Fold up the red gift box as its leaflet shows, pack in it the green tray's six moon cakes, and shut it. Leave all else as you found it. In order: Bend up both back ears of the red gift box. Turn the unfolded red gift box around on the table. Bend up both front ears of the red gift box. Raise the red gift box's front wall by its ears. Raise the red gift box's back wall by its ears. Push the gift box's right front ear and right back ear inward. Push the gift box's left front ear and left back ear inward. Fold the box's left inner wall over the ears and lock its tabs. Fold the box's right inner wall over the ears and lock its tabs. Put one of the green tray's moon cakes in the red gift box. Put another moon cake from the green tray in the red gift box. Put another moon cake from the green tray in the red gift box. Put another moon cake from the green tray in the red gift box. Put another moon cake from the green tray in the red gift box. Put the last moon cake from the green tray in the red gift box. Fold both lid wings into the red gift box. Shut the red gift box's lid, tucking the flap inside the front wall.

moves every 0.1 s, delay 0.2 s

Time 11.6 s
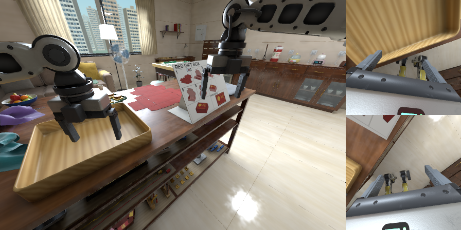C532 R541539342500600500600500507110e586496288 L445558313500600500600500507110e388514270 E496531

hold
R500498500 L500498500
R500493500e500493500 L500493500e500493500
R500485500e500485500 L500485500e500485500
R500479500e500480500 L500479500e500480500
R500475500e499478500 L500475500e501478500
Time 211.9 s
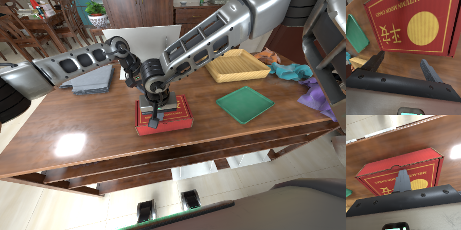C551 R487591321496598521401500483000e552500313 L481582352548587508414545524097e414535289 E488550

L464483487501507506496
L464483487502507505500
L464483487502507505496
L464484487502507506500
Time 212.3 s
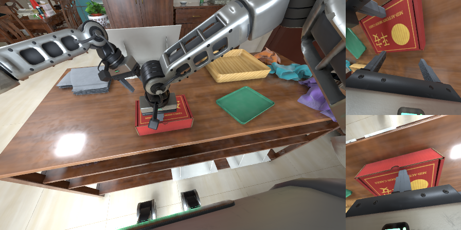C551 R487591321496598521401500483000e551501313 L465575347541591507413536534089e404530284 E488550

L467485488502506506496
L479491493501504504500
L493497498500502501496
hold
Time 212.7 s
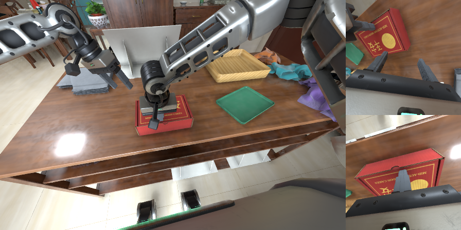C551 R487591321496598521401500483000e551501313 L450568342534594506414528543081e395525278 E488550

L500501500499500500496
hold
L500500500500500500496
hold
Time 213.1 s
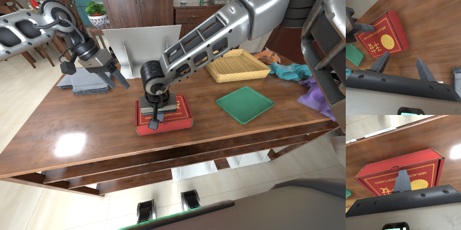C551 R487591321496598521401500483000e551501313 L450568341534594505415528544073e394525277 E488550

L500500501500500500496
R502494500 L497499496
R507475499e511483493 L489496483500500500496
R513461499500499500510 L480492472
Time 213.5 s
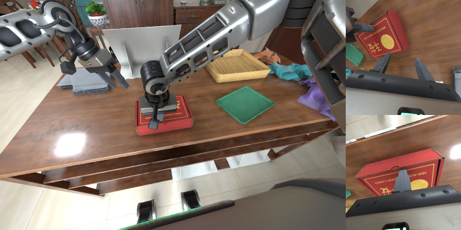C551 R488591320496598520401500483000e551501313 L450568341534594505415528544065e394525277 E488550

R521467500500493501508 L477491467
R528480503500488502513 L480493471
R535486505500485502500 L490496484
R540488506501483502508
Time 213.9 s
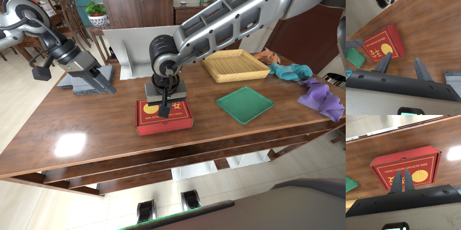C551 R495578320494598520403499476007e561494310 L441565330534594506415528544061e386525268 E488550

R542489506501483502500 L500500500
R543489505500483502508
R542488505500482501500e551513473
R542489505500482502509e547516470
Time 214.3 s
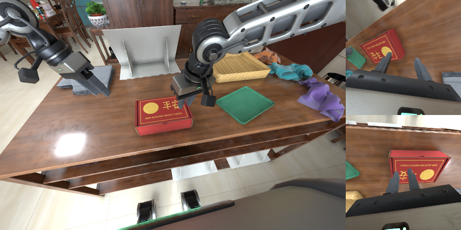C551 R512573323485597519412496453032e585496303 L440564327534594506415528544061e383524264 E488550

R540489505500483502500
R535491505501486501500
R521495503501492500500
R508498501500496500500
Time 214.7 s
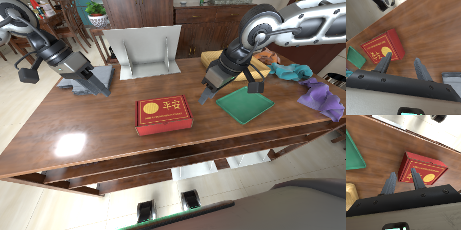C551 R530568325478596514427493432041e606504290 L440564327534594505415528544061e383524264 E488550

R501499501
hold
hold
hold
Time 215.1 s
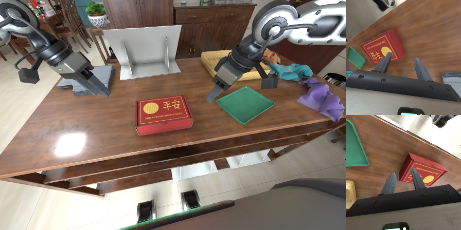C551 R534567325476596513431493428041e611507286 L440564327534594505415528544061e383525264 E488550

hold
hold
hold
hold
